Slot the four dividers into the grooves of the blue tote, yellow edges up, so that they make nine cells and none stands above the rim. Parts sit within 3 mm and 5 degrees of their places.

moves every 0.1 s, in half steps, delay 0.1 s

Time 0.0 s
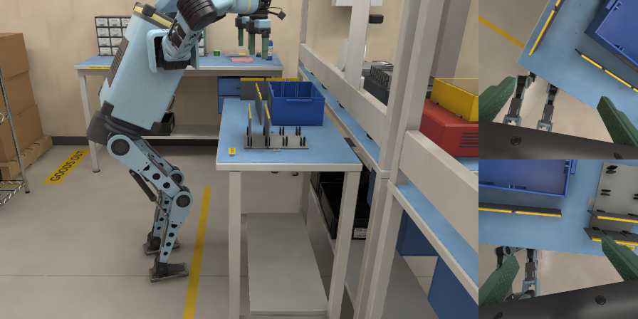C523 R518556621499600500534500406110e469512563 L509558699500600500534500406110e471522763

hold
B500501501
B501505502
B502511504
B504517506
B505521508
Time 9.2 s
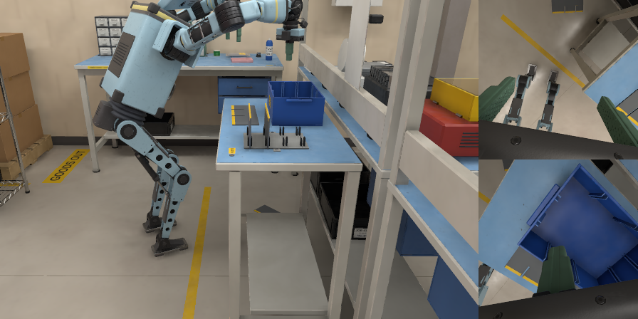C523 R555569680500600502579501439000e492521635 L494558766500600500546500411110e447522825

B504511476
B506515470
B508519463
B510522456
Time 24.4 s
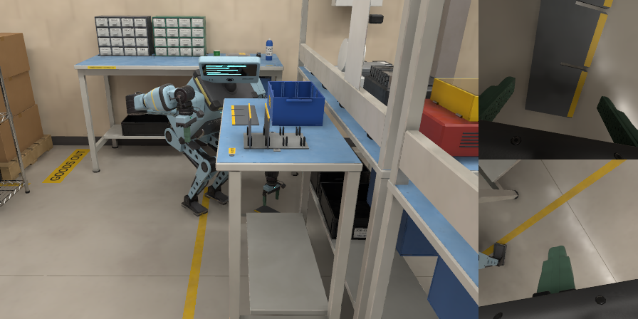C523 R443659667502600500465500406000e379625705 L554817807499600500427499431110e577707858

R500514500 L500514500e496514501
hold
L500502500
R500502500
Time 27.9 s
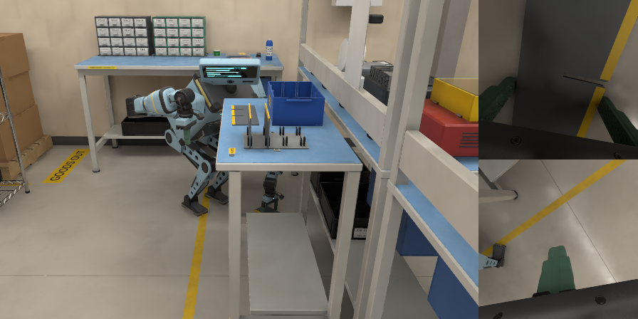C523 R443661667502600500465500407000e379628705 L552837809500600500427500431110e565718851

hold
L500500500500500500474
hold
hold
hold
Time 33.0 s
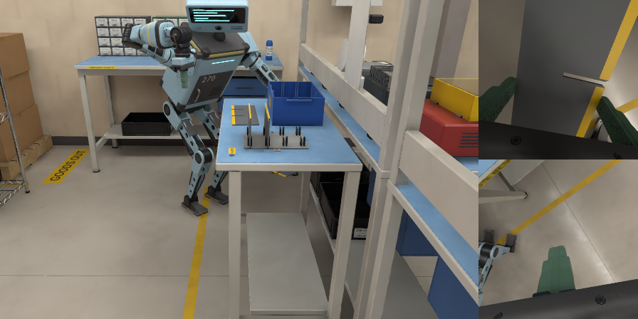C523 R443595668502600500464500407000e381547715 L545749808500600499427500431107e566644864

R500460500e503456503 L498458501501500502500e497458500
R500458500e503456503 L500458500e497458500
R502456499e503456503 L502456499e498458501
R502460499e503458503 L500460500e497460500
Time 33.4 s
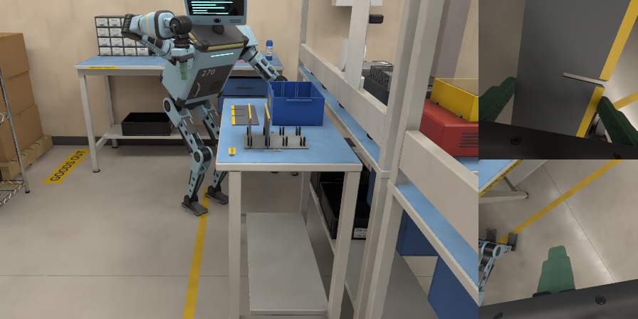C523 R443586667502600500464500407000e382538716 L546739808500600500427500431107e566635864

R500460500e503458503 L498460501e497460500
R500460500e503458503 L498458501e497458500
R500458500e503456503 L500456500e497458500
R500460500e503456503 L500460500e496458501
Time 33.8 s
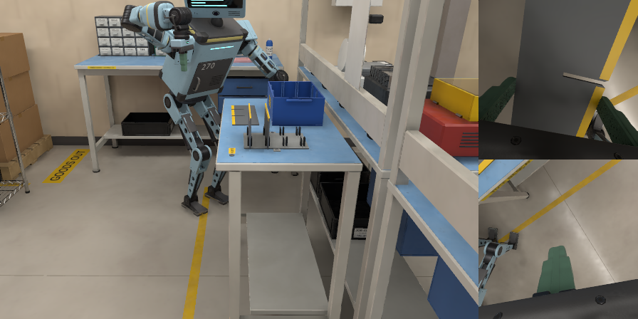C523 R443577667502600500464500407000e382529716 L545730808500600500427500431107e565626864

R500464500e503458503 L500464500e493460498
R500468500e503460500 L498468501e490462495
R500476500e503468500 L498476501e492470497
R500484500e503480500 L498484501e496480498
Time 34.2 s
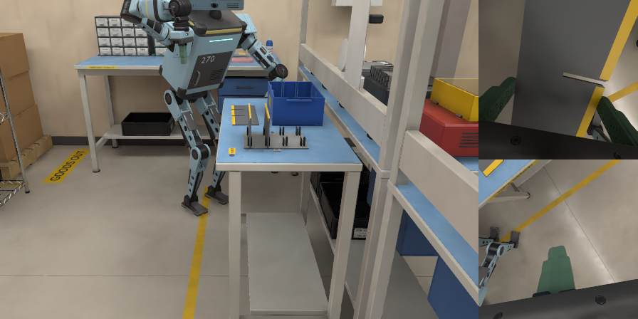C523 R443570667502600500464500407000e383519717 L545723808500600500427500431107e564618864

R500492500501500502500 L498492501e497490500
R500498500 L498496501
hold
hold
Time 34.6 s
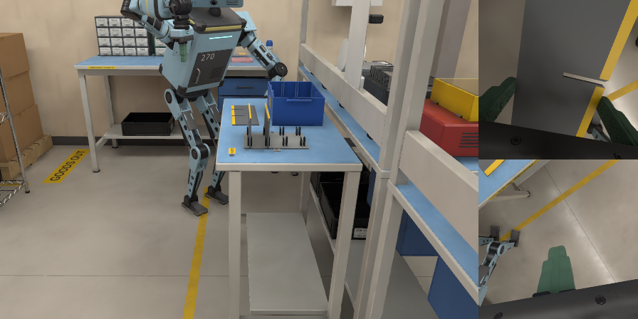C523 R443569667501600500464501407000e383516717 L545722809500600500427500431107e563615864

R500496500
hold
hold
B500498502
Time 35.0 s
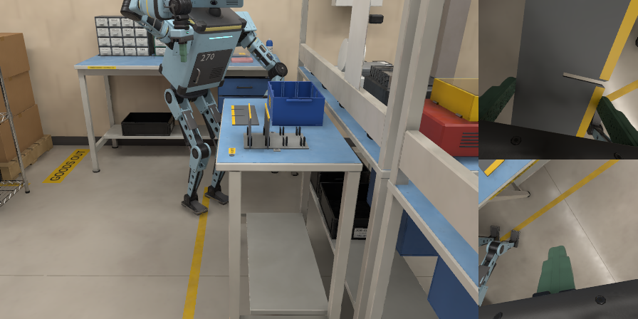C523 R443569667501600500464501407000e383516717 L545722809500600500427500431107e563615864

B499496505
B499493508
B499491511
B498488514
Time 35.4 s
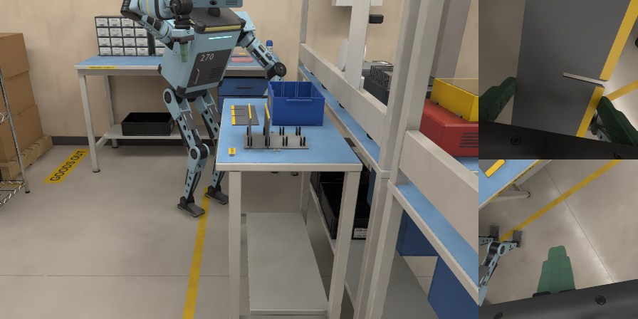C523 R444569666501600500466501406000e384516715 L544722809500600500428500430107e561615865

B498486517
B498484519
B497482522
B497479524
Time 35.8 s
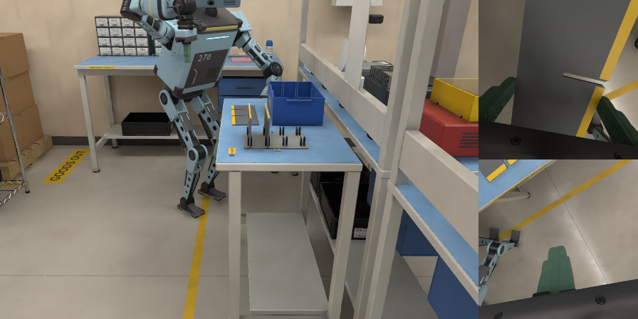C523 R448569662501600500471501404000e385516708 L540722811500600500432500427107e555615866

B497477527
B497475529
B496473532
B496471534
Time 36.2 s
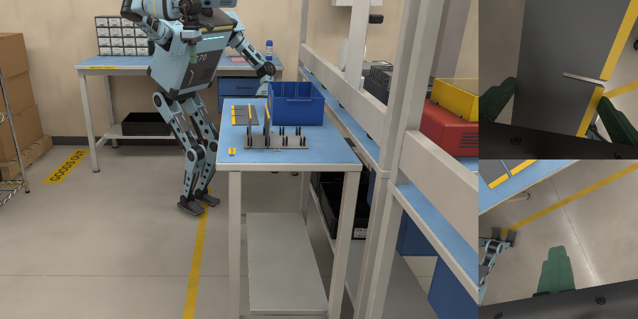C523 R454569657501600500478501402000e388516698 L535722812500600500438500422107e545615869

B496469536
B496468538
B496467540
L500500500501500502500 B496465541
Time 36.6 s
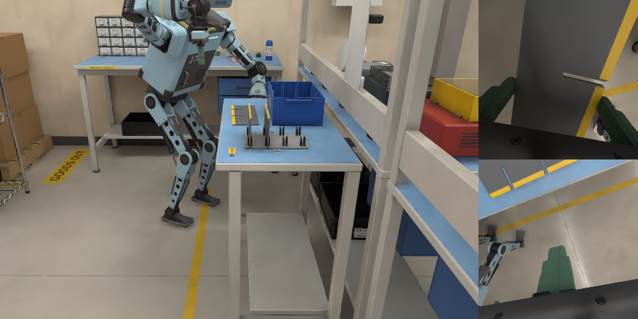C523 R464569650501600500490501401000e393516684 L526722813500600500448500415107e531615871

B496464542
B496462544
B496461546
B495461547
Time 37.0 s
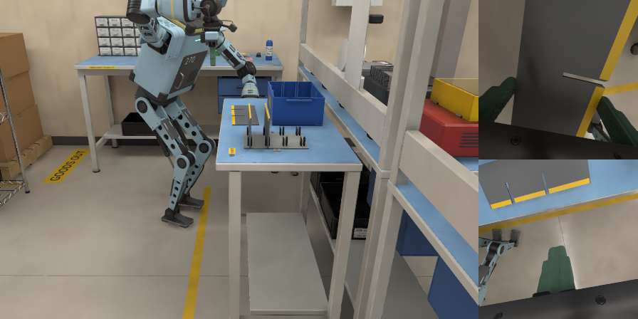C523 R475569645501600501501501400000e401516669 L517722814499600500458500409107e514615871

B495461547
B495460548
B496459547
B496458548
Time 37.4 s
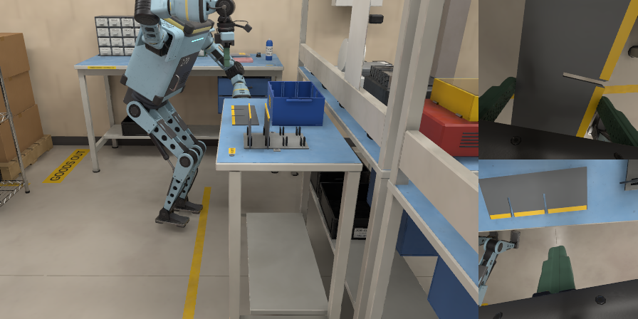C523 R491569639501600501517500401000e413516653 L506722813499600500473500404107e496615870

B495459548
B495460548
B495460548
B495460547
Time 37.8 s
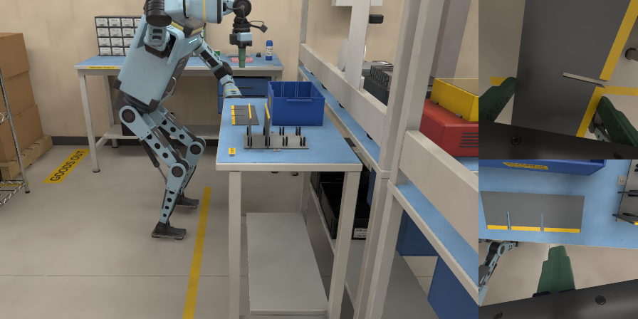C523 R504569636501600501529501404000e426516638 L496722810499600500485500401107e477615865

B496460546
B496461546
B496462546
B495463544
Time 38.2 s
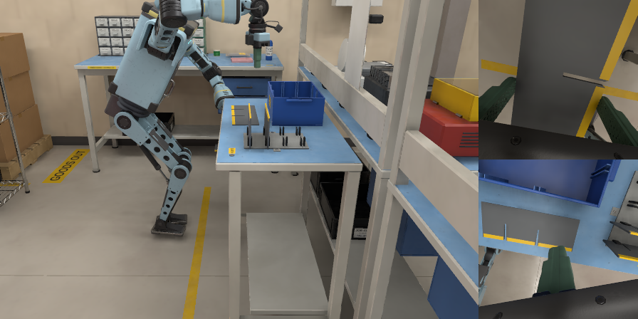C523 R520569635501600501544501410000e441516626 L486722806499600500501500400107e460615858

B495464542
B496466540
B496467539
B496468538
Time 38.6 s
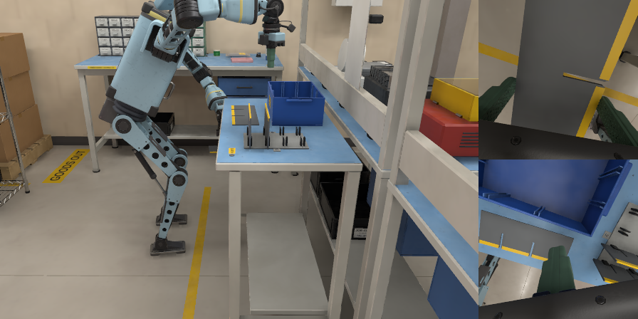C523 R533569636501600501555501416000e457516617 L478722801499600500513500401107e445615849

B496469536
B497471533
B497474531
B497476529
